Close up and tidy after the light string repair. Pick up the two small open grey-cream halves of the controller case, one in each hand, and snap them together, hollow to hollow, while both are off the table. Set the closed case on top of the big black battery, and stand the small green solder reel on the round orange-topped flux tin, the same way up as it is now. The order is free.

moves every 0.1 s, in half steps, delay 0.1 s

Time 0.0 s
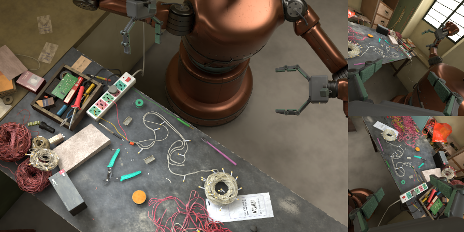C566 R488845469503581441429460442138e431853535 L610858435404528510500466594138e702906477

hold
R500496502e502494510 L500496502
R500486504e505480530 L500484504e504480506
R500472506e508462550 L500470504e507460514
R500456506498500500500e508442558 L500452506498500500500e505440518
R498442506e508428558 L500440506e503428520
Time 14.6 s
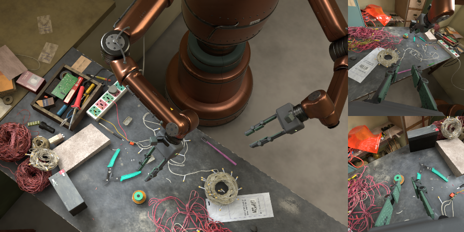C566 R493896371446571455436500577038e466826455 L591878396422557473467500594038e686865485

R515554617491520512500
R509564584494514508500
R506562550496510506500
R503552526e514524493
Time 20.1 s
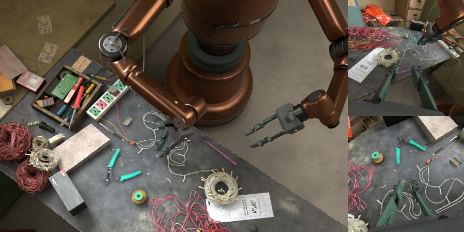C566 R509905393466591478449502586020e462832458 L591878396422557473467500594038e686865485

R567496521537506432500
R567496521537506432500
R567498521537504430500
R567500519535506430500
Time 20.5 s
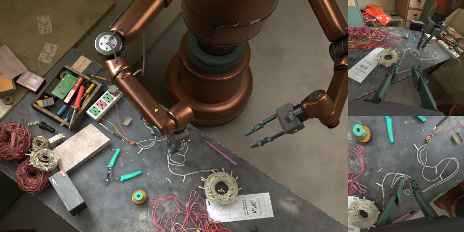C566 R520905396502600499452502588020e460836461 L591878396423557473467500594038e686865485

R565502519535506432500
R565504519535506432500
R565506519535504434500
R555516518532504443500
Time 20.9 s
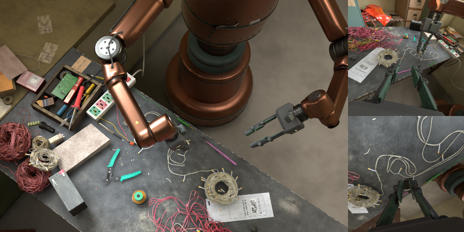C566 R529905399534593516455501589020e460843462 L591878396423557473467500594038e686865485

R545526516524504453500
R530538511517504469500
R520542507509502482500
R510540504
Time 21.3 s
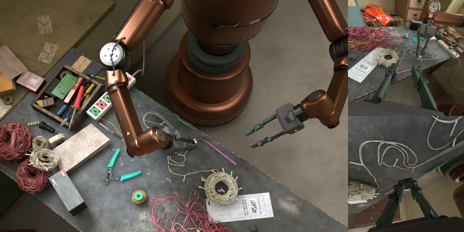C566 R536909401556579526457500590020e463854463 L591878396423557473467500594038e686865485

R506532504502500496500
R502522502
R500512500
hold
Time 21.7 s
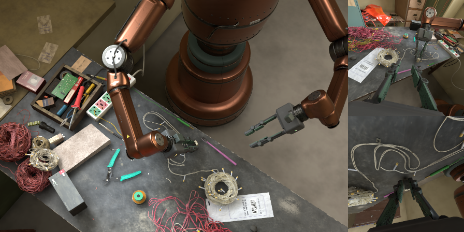C566 R537914401558577527457500590020e465858463 L591878396423557473467500594038e686865485

hold
hold
R500502500500500500518
hold
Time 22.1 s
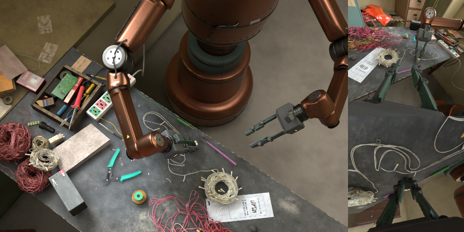C566 R537915401558576527457500590022e465858463 L591878396423557473467500594038e686865485

hold
hold
hold
hold
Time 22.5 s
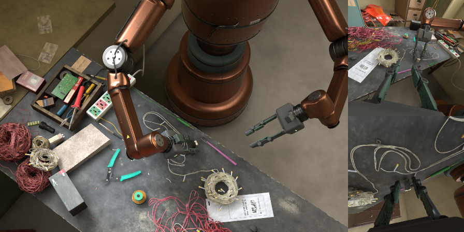C566 R537915401558576527457500590038e465858463 L591878396423557473467500594038e686865485

R498494502
R498486500
R496472498
R492456496
R486440497498500502500
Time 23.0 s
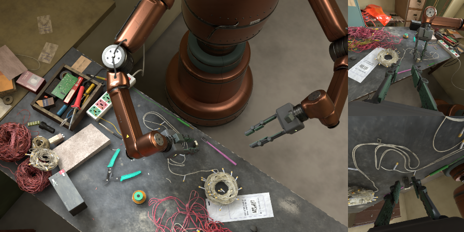C566 R537913401558576527457500590038e464857463 L591878396423557473467500594038e686865485

R480428499496498504500
R466428505491496512500
R451438516483494523500
R433456525473490533500
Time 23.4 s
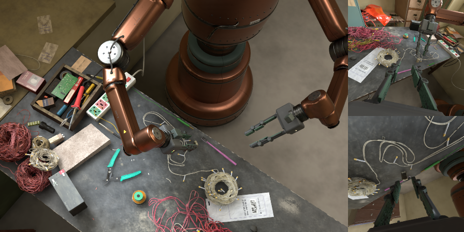C566 R532901401554581525456502590038e459849464 L591878396422557473467500594038e686865485

R419476537466486543500
R410490544460484550500
R402498550456482556500
R396500552452482558500
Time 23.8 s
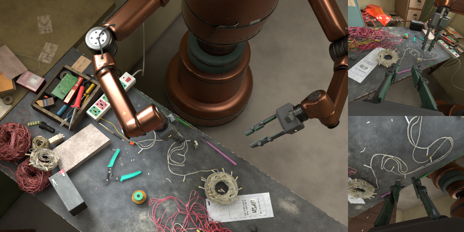C566 R518898408529595509448508585038e448837472 L591878396422557473467500594038e686865485

R394502554450480560500
R392504557450480560500
R392506557453480562500
R394506556452482560500
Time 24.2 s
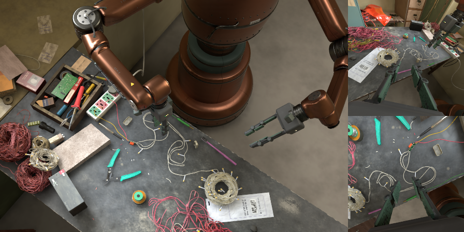C566 R501899416496598483436511576038e438824484 L591878396422557473467500594038e686865485

R398506554454482558500
R398508552454482558500
R398510552454482558500
R404516548456482554500
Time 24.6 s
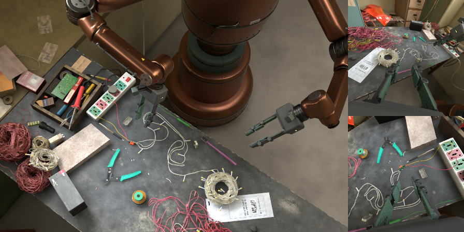C566 R486901424472587460427508568038e434818492 L591878396422557473467500594038e686865485

R418526541462484548500
R437538533472488537500
R461548522481494525500
R478548511489498514500
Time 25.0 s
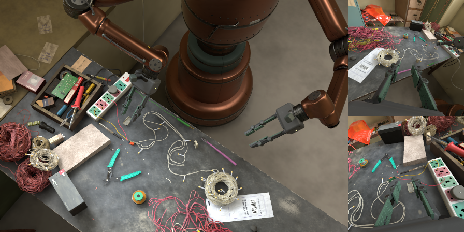C566 R473905431457568441420501560038e431817498 L591878396422557473467500594038e686865485

R490542504
R496528502
R500516502
hold
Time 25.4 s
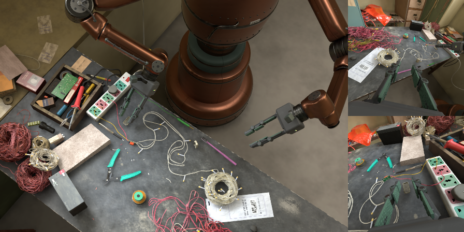C566 R472912431454564438420500560038e431824496 L591878396423557473467500594038e686865485

hold
hold
R502504500500498500493
R506508498
R508514498
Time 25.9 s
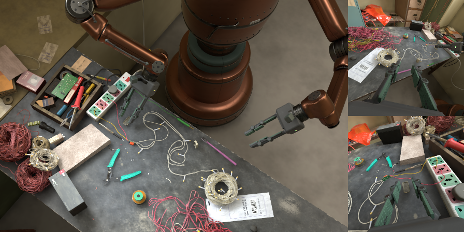C566 R472912432454564438420500560037e431824496 L591878396423557473467500594038e686865485

R508520498
R506520498
R502518500
R502512500
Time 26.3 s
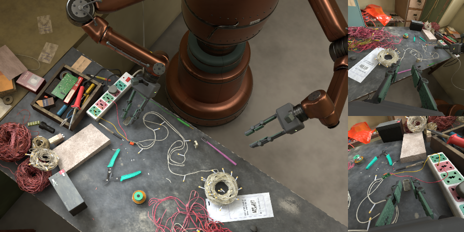C566 R473916431454564438420500559031e432828495 L591878396423557473467500594038e686865485

R500506502500500500469
hold
hold
hold
